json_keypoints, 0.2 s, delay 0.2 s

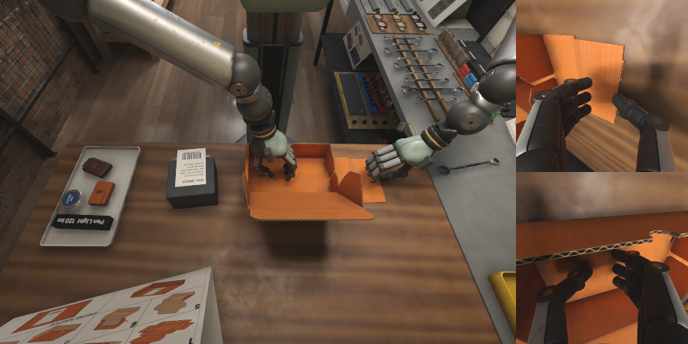R 474 -31 27, 19 29 -94, -2 96 29, 28, tips 0 -23 144, 23 23 147, 0 23 147, -23 23 147. L 497 252 28, 9 -50 -86, 11 87 -49, 30, tips 0 24 144, 23 -23 146, 0 -23 146, -23 -23 146. Base. Camera 823 -118 612, -52 4 -86, 6 100 2
{"right": {"points": [450.4, -65.7, 139.9, 474.0, -54.5, 20.3, 473.0, -8.5, 34.1], "thumb": [0.0, -22.9, 144.3], "index": [23.0, 22.6, 146.8], "middle": [0.0, 22.8, 146.5], "ring": [-23.0, 22.8, 146.8]}, "left": {"points": [485.3, 311.6, 131.8, 499.5, 273.5, 16.2, 493.9, 230.5, 40.4], "thumb": [0.0, 23.9, 144.1], "index": [23.0, -22.6, 146.3], "middle": [0.0, -23.5, 146.3], "ring": [-23.0, -22.7, 146.3]}, "base": [0.0, 0.0, 0.000]}

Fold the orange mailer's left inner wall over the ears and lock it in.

{"right": {"points": [451.0, -66.4, 127.9, 474.1, -61.1, 6.0, 472.8, -0.1, 25.2], "thumb": [0.0, -38.9, 148.3], "middle": [0.0, 22.9, 146.5], "ring": [-23.0, 22.5, 146.8]}, "left": {"points": [485.4, 299.5, 130.6, 499.1, 261.4, 14.8, 493.1, 217.6, 39.6], "thumb": [0.0, 24.9, 144.5], "index": [23.0, -23.1, 146.3], "middle": [0.0, -23.0, 146.3], "ring": [-23.0, -22.8, 146.3]}, "base": [0.0, 0.1, 0.001]}
